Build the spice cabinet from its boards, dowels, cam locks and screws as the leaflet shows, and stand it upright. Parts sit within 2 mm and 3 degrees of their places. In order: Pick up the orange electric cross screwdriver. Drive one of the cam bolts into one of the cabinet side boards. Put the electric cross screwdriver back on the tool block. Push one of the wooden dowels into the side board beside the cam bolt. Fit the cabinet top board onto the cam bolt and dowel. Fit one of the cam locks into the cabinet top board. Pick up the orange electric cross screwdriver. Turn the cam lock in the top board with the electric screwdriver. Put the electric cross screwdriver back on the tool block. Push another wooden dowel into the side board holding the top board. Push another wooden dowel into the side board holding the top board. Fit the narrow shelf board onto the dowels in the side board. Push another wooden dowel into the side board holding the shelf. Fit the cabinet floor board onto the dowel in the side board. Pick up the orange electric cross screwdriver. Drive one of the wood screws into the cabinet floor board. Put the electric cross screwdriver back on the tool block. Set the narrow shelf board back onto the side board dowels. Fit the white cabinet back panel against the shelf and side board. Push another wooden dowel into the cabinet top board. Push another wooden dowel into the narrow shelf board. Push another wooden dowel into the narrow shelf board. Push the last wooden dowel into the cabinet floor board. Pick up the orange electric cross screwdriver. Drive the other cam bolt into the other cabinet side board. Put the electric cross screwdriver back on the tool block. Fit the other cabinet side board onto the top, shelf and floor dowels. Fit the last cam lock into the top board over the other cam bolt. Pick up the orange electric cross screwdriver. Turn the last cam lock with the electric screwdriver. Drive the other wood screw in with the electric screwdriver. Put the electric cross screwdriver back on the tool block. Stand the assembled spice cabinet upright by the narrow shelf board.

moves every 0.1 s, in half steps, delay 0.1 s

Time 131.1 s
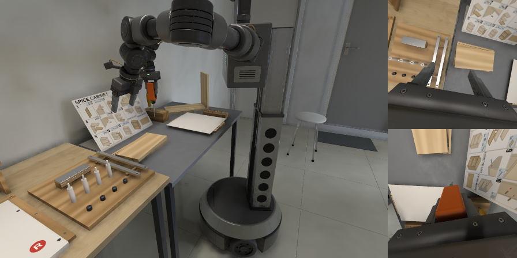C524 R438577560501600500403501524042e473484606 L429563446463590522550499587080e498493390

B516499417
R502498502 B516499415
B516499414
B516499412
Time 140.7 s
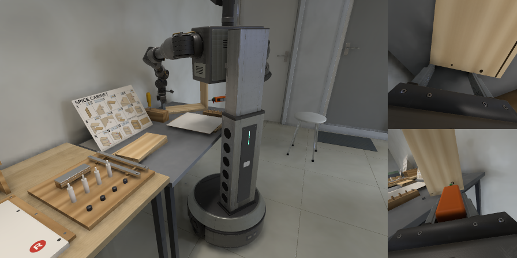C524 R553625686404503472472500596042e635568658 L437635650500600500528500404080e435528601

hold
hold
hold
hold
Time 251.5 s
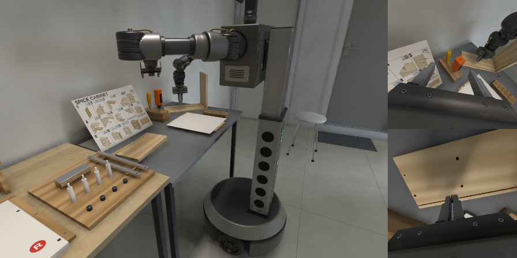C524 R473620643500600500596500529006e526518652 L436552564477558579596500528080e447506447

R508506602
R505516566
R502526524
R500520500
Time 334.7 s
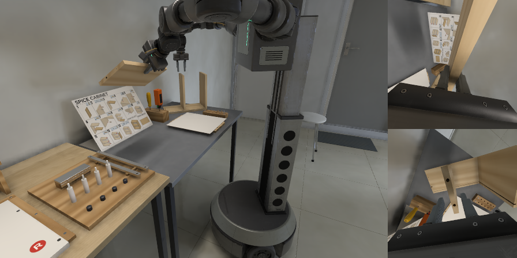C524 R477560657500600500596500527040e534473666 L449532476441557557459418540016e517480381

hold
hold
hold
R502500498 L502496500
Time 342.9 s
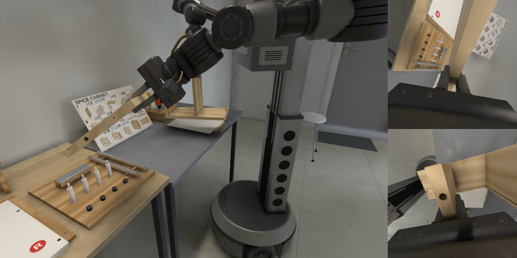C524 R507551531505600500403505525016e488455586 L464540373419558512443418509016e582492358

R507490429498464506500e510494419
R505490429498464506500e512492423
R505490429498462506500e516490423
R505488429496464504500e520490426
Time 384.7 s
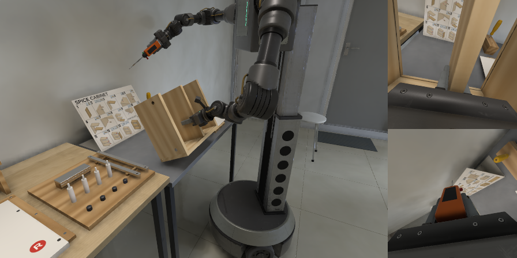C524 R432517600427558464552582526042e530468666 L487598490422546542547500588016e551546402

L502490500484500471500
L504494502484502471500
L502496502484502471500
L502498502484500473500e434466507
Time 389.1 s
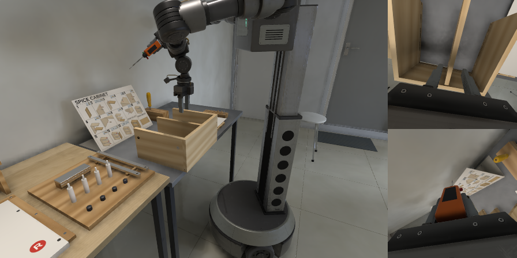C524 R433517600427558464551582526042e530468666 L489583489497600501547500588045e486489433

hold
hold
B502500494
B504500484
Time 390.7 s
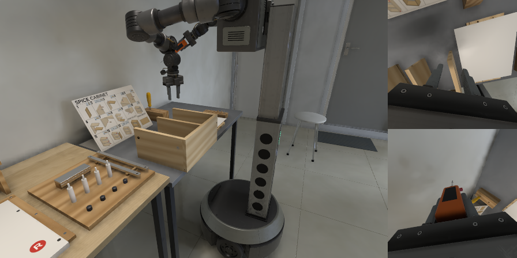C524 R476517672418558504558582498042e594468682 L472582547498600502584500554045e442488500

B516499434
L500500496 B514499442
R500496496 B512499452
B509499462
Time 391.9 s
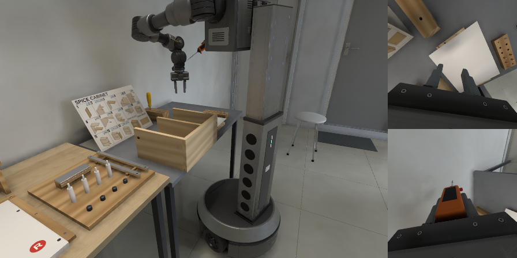C524 R525518697424558530554581479042e641468669 L481583580499600502597500524045e439488545

R512494495 L508496497 B447503438
B440503432
B436504428
B432505422
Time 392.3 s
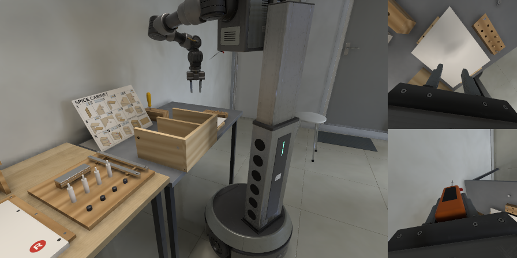C524 R572518686430558543549582470042e680468637 L508582579499600502600501507045e459488552

R502494494 B430505419
B430505421
B431505423
B434505425
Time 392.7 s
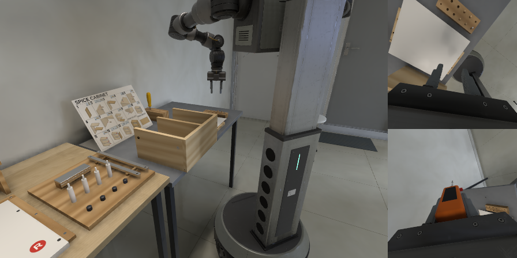C524 R628517658442557558541582460042e721468586 L540582569500600503599501484045e486488554

B437504429
B444504438
B450503444
R496498502 B459502454
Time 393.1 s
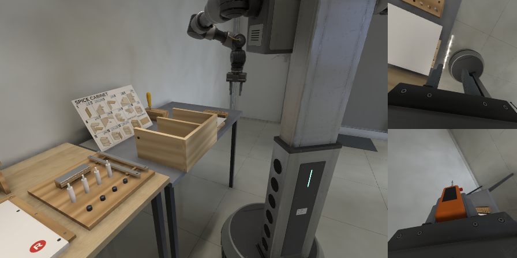C524 R671517622456557569531582452042e748468532 L567582553500600503593501463045e511488551

L496502504 B467502464
R492500507 B476501474
R494500506 B487501487
R493500509 L494502504
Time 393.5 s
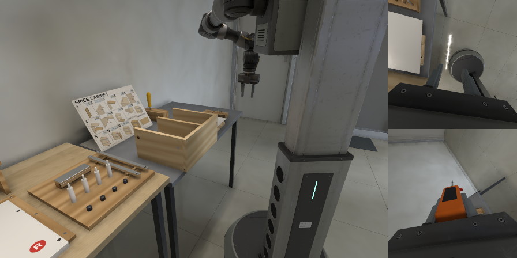C524 R691517598464557574526582449042e757468501 L580582542501600503588501453045e524488547

hold
R496502506
hold
hold
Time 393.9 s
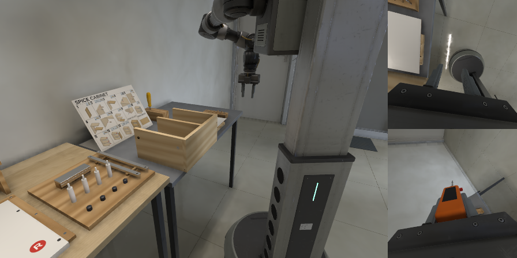C524 R691517599464558573526582448042e757468500 L579582542501600503588500452045e524488546

hold
hold
hold
hold
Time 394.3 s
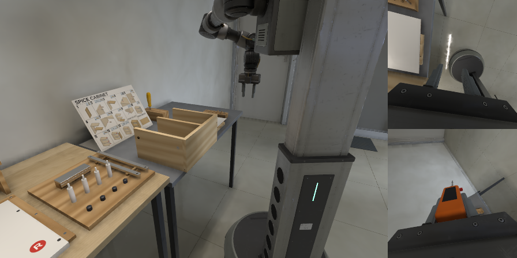C524 R692517597464557574525582449042e757468499 L580582542501600503588501452045e524488546

R498498500
L496500496500496500495 B500500500
L463504483500474500500
L423510468500446498500
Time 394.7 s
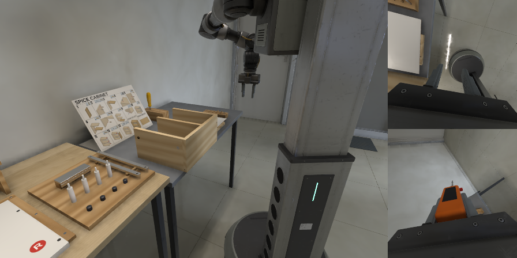C524 R691517598464558574525582448042e757468500 L579582542501600503588500453045e524488546

L399514460498432498500
R496496498 L393516458498428498500
L393516458498426498500
L396514458498426500500
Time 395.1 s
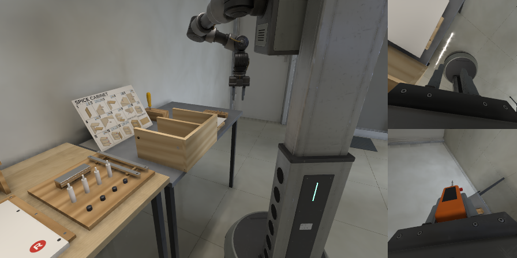C524 R691517598464558574525582448042e757468499 L561585535501600502600499495040e506492539

L401514459498428500500e403502439
L401514459498430500500e404498431
L396516458498428500500e402498419
L396514458498428500500e409496413
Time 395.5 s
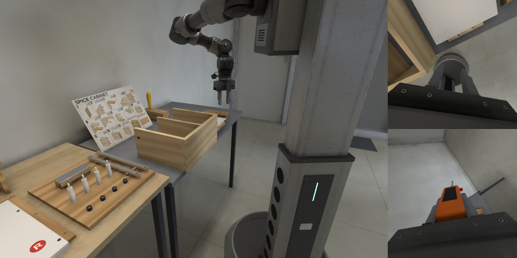C524 R692517598464558574525582448042e757468499 L540588527500600501589499546040e484493526

L397516460498428500500e413492406
L401514461498430500500e423488406
L436508473500454500500
L473502488
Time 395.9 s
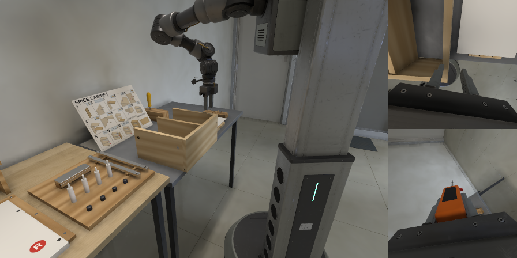C524 R691517598464558574526582448042e757468499 L519591518500600500555500584040e467491507

hold
hold
hold
hold
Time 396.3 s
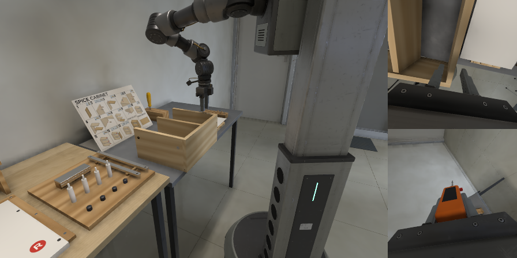C524 R692517598464558574525582448042e757468499 L516591517500600500547500588040e464491503

R468520468506492500500 L498530498500500500490
R439544440510484497500 L498558500
R424560424514480497500 L498574500
R426556427514480499500 L498572502500500500500
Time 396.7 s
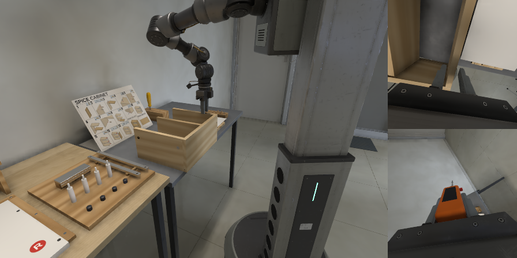C524 R686522592461556574529583453042e758471498 L516597517500600500547500588030e465494504

R426558425514480499500 L500572500
R428556427514480497500 L500566500500498500470
R437546437512482497500 L500540500e515520507
R450538448510486499500 L498514500500500500500
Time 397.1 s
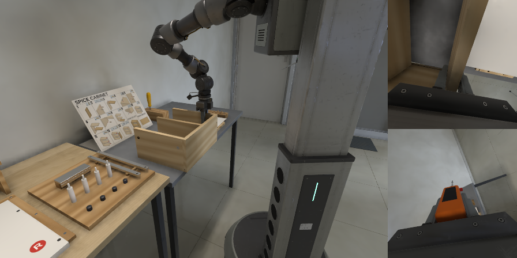C524 R670534577452549573536587466042e758481497 L515612517500600499547501588016e469503504

R452536455510488499500
R453536459510488499500e489538509
R453532459508488499500e487538509
R455532457508490499500
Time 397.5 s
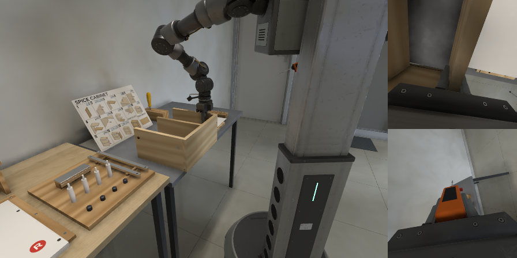C524 R660542567446544571540588476042e756489498 L515613517500600499547501588016e469503505

R455532457510490499500
R453534457510490499500
R453534457510490499500
R450534456510488499500
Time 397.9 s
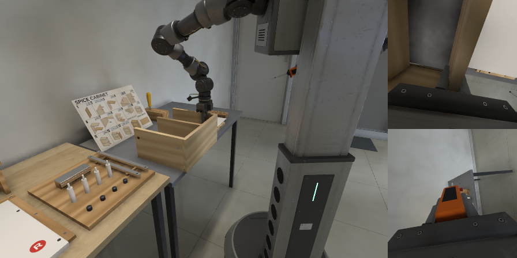C524 R651549558441540570542589484042e752500499 L515613517500600499547501588016e469503505

R442542444514486499500
R433550435516484499500
R426556427518484499500e449592488
R424556428518484499500
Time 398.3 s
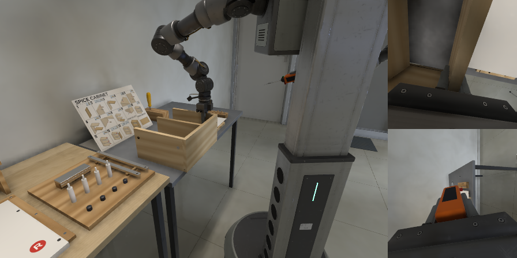C524 R640558547434534567544590497042e746515497 L515613517500600499547501588016e469503505

R424558428518484499500
R426558427518484499500
R426556427518486499500
R424556428520486498500
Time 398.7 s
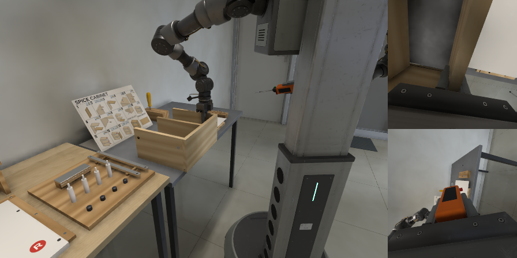C524 R625570532427526563544589514042e734533493 L515613517500600499547501588016e469503505

R426556427520486498500e434564473
R426558427520486500500e432558473
R426558425518486501500e429556469
R426558425518486501500
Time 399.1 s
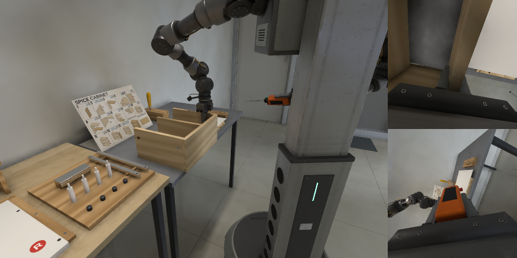C524 R609582517421518559542585531042e720547487 L515613517500600499547501588016e469503505

R426556427520488498500
R426556427520488500500
R426556425520488500500
R428556427520488500500
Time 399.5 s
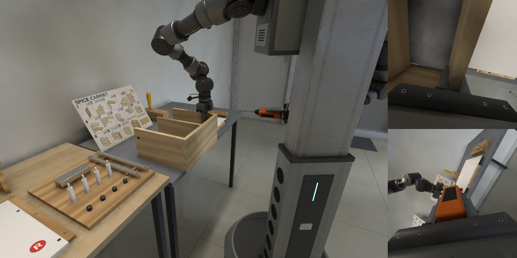C524 R594594501416509554538580547042e704557478 L515613517500600499547501588016e469503505

R426558425520488500500 L498510500500500500500
R431554433520490500500
R443534464512494499500
R460512497
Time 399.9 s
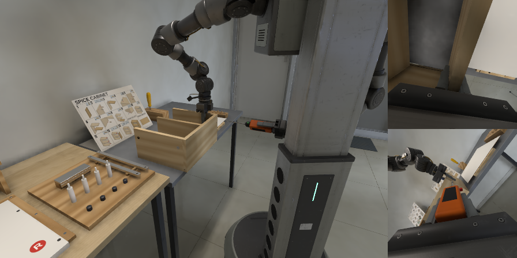C524 R579606486412501547533572561042e686564467 L515613517500600500547501588016e469503505

R481500511500500500500
hold
hold
hold
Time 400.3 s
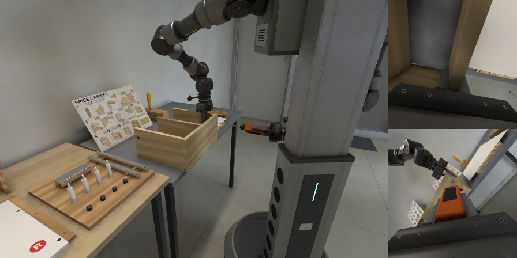C524 R574607486411500547533571563042e680565465 L515613517500600500547500588016e469503505

R490498507
R483498511
R485498511
hold
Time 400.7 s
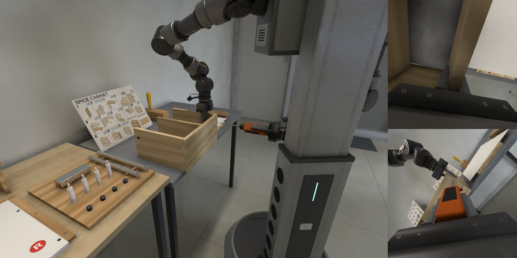C524 R573607487412500547533571563042e679565466 L515613517500600500547500588016e469503505

hold
hold
R500502500
hold
hold
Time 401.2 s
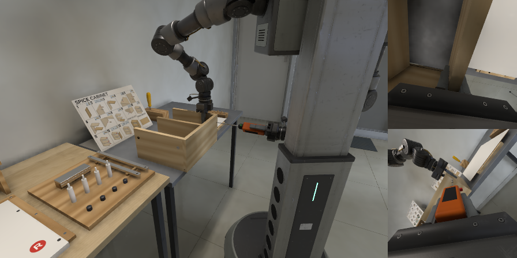C524 R572607487412500547533571563042e678565466 L515613517500600500547500588016e469503505

hold
R492500505
R487500509
R488498507
hold
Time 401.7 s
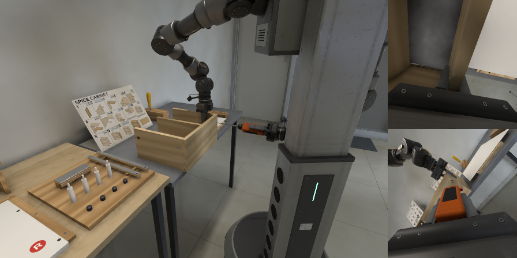C524 R571608488412500547533571563042e677565466 L515613517500600500547500588016e469503505

hold
hold
R487500509
R475500514
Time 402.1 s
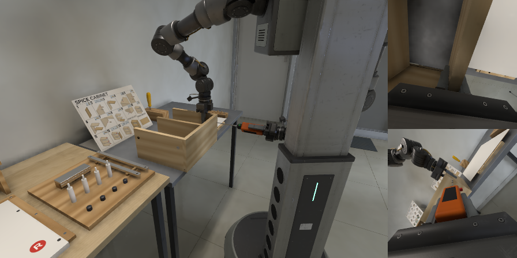C524 R570607488412500547533571563042e677565466 L515613517500600500547500588016e469503505

R473498516 L500510500
R479500512e481498511
R479498512e479498512
R475498516e479498510 L502510498
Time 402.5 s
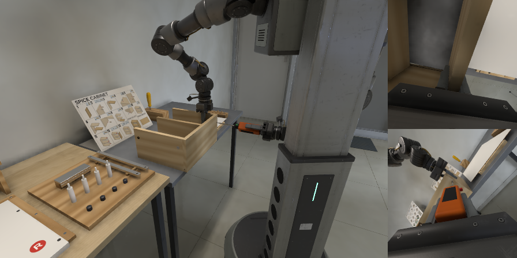C524 R567608490411500546533571563042e673565467 L515613517500600500547500588016e469503505

R475498516
hold
R479496512
R479496512 L510510493
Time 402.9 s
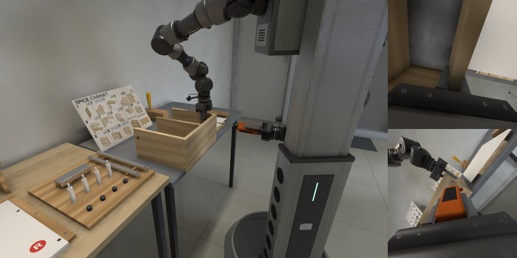C524 R566608490412499547533570563042e672565467 L514613518499600500546500589016e469503504

hold
R479496512498498498500
L512510493
R479498512
